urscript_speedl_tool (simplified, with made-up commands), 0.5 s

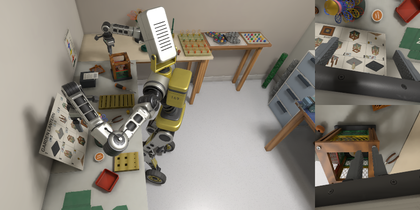R -337 910 1337, 0 100 0, -52 0 85, 19. L -329 785 564, 0 100 0, 5 0 -100, 110. Base. Camera 1925, 4 76 65, 100 -5 0

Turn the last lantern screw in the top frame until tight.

right: speedl(in_tool([0.014, -0.055, -0.012, 0.01, 0.00, -0.72]), a=5)
right: rq_move(211)
left: speedl(in_tool([0.000, 0.000, 0.000, 0.00, 0.00, 0.00]), a=5)
left: rq_move(0)
set_base([0.000, 0.000, 0.000])
